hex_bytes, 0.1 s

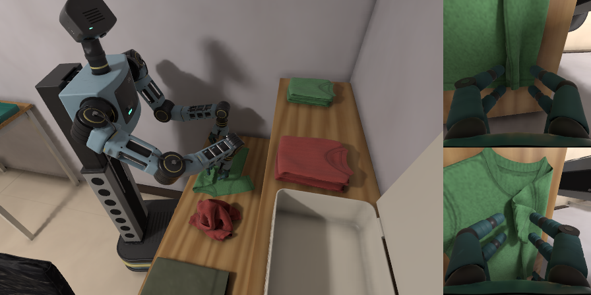R -70 875 782, -41 91 10, -88 -42 22, 36, tips 18 -26 131, 19 26 131, -19 26 131, -19 -26 131. L -55 888 1006, -14 99 3, -96 -14 25, 36, tips 19 26 131, 19 -27 131, -19 -26 131, -19 27 131. Base. Camera 921, -3 67 74, 100 5 0

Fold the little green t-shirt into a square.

80B83A7E98C1807802ACF800800800800800800800800800800800800800800800800800800AC9800800800800800800800800800800800800800800800
